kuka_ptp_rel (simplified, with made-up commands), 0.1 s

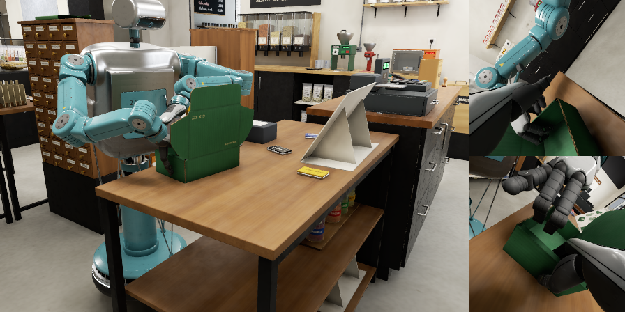R joints 62 22 -40 77 -101 89 121, 541 -110 29, 0 1 -100, -9 100 1, 5, tips 15 40 123, 22 59 124, 4 60 124. L joints 89 20 -88 109 55 -54 19, 464 -75 90, 23 -4 -97, -27 96 -10, 0, tips 64 -96 79, 23 -69 99, 5 -72 105. Torso joints 244. Base. Camera 1520 -668 425, -73 61 -30, 64 77 0

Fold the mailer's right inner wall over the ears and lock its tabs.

R: PTP_REL {A1 -0.03, A2 0.02, A3 0.00, A4 0.07, A5 -0.01, A6 -0.01, A7 0.04}
R: GRIP(0.0)
L: PTP_REL {A1 -0.96, A2 -0.47, A3 -0.51, A4 -0.86, A5 -0.89, A6 0.48, A7 -0.07}
